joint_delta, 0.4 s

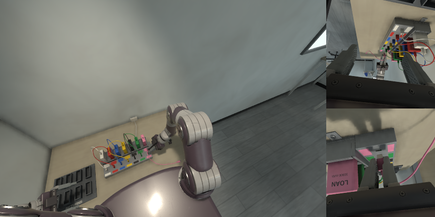R joints 9 42 69 62 -106 -47 10, 369 -77 70, 0 71 -71, -100 -1 -1, 15. L joints 64 32 40 96 -147 -53 -2, 246 343 192, 16 -67 -73, 99 8 13, 94. Torso joints 846. Base. Camera 14 -29 914, 61 -26 -75, -39 -92 0

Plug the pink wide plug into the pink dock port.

R498515497489502501500486 L499501500500500500501500 B500500500
